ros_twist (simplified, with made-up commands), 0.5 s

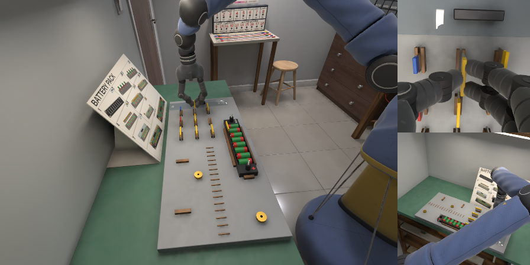R 564 -717 905, -6 2 -100, -87 49 6, 0, tips 0 -11 175, 15 10 177, -15 10 177. Base. Camera 930 -92 1332, -40 -66 -64, -83 55 -5

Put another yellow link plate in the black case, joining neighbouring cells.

twist: {linear: {x: 0.000, y: 0.220, z: 0.064}, angular: {x: -0.07, y: 0.05, z: 0.00}}
gripper: {position: 0.000}
thumb: {thumb_x: 0.000, thumb_y: -0.002, thumb_z: 0.002}
index: {index_x: 0.000, index_y: 0.000, index_z: 0.000}
middle: {middle_x: 0.000, middle_y: 0.000, middle_z: 0.000}
cmd_vel: {linear: {x: 0.000, y: 0.000}, angular: {z: 0.000}}
